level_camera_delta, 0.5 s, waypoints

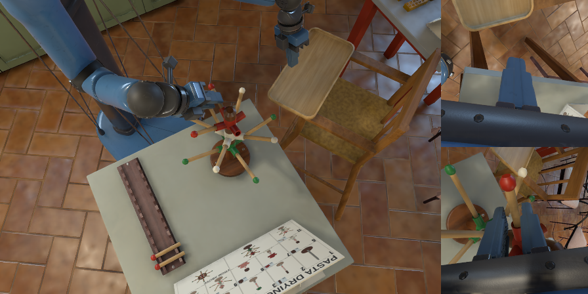R -39 760 438, 59 71 39, 73 -67 11, 20. L 201 881 643, 19 95 -23, 58 -30 -76, 0. Base. Camera 1859, -3 93 38, 100 3 0

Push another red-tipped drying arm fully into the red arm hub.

R432463441504528489500 L500500499
